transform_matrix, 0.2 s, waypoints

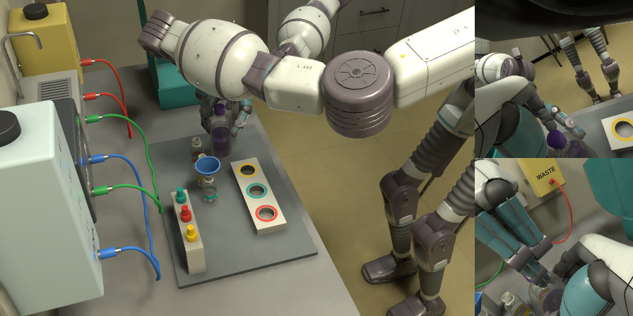R 655 -118 97, 50 71 -50, 82 -57 1, 46, tips 21 25 153, 30 91 155, 6 91 154. L 658 -117 165, 0 -1 -100, 97 25 0, 18, tips 21 -31 153, 23 -85 155, 9 -54 93. Base. Camera 890 853 901, -20 -71 -67, -96 29 -2
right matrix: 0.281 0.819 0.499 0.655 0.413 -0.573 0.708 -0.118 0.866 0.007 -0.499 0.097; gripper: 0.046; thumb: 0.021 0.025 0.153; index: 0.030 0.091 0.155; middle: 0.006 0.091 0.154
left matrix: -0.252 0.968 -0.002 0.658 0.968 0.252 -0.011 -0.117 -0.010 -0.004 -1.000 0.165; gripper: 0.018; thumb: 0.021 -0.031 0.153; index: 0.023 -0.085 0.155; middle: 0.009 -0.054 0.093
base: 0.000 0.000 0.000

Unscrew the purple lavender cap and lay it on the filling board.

right matrix: 0.280 0.818 0.502 0.655 0.412 -0.575 0.707 -0.117 0.867 0.008 -0.498 0.095; gripper: 0.033; thumb: 0.022 0.060 0.143; index: 0.029 0.067 0.148; middle: 0.007 0.080 0.152
left matrix: -0.262 0.965 0.000 0.658 0.965 0.262 -0.002 -0.117 -0.002 0.000 -1.000 0.165; gripper: 0.010; thumb: 0.021 -0.038 0.153; index: 0.024 -0.078 0.155
